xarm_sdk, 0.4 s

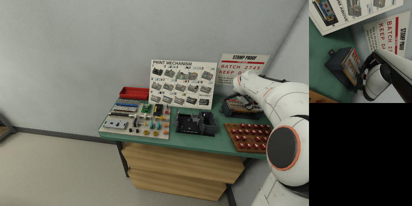R 727 -182 84, 11 -61 -79, 99 12 4, 5, tips 24 48 154, 25 85 157, 9 64 89, -14 61 80, -31 59 73. Base. Camera 25 180 534, 77 22 -60, 28 -96 0
arm.set_servo_cartesian([727.3, -181.6, 84.4, 176.7, 37.9, 94.8])
arm.set_gripper_position(32)
arm.move_thumb(24.2, 48.3, 154.2)
arm.move_index(25.3, 85.1, 156.6)
arm.move_middle(8.9, 64.3, 89.3)
arm.move_ring(-14.2, 60.8, 79.6)
arm.move_little(-30.9, 59.0, 72.6)
base.move(0.0, 0.0, 0.0)

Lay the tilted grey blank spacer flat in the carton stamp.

arm.set_servo_cartesian([739.9, -193.2, 88.5, 176.6, 41.6, 94.8])
arm.set_gripper_position(0)
arm.move_thumb(24.7, 52.7, 152.3)
arm.move_index(26.2, 80.1, 154.3)
arm.move_middle(8.9, 64.4, 89.3)
arm.move_ring(-14.4, 61.2, 79.2)
arm.move_little(-30.1, 58.3, 72.7)
